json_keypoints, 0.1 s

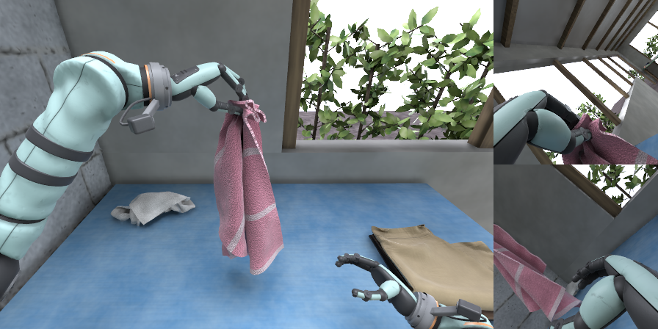R 461 -198 993, -4 99 16, 100 4 0, 56, tips 13 5 104, 18 74 105, 3 73 105. L 554 12 1295, 33 -67 -67, -29 60 -74, 1, tips 18 -35 104, 17 -50 107, 5 -47 105. Base. Head 0 20. Camera 158 -1 1394, 89 0 -46, 0 -100 0
{"right": {"points": [465.7, -316.8, 973.8, 423.2, -199.9, 992.9, 499.4, -197.0, 992.9], "thumb": [12.8, 4.9, 103.9], "index": [18.0, 74.1, 105.1], "middle": [3.0, 73.3, 105.0]}, "left": {"points": [514.3, 91.9, 1375.2, 550.7, 18.0, 1287.3, 556.8, 5.5, 1302.7], "thumb": [18.1, -35.0, 103.5], "index": [17.3, -50.1, 106.9], "middle": [5.3, -46.6, 104.6]}, "base": [0.0, 0.0, 0.000], "head": [0.000, 0.351]}

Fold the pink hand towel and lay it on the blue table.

{"right": {"points": [474.6, -311.5, 972.0, 427.8, -196.1, 991.2, 504.2, -190.6, 991.1], "thumb": [12.8, 4.6, 103.9], "index": [18.0, 74.2, 105.1], "middle": [3.1, 72.7, 105.0]}, "left": {"points": [518.1, 95.1, 1376.7, 549.2, 18.7, 1289.0, 554.2, 6.3, 1303.9], "thumb": [19.6, -71.7, 78.4], "index": [15.4, -17.1, 88.5], "middle": [4.1, -33.6, 96.9]}}
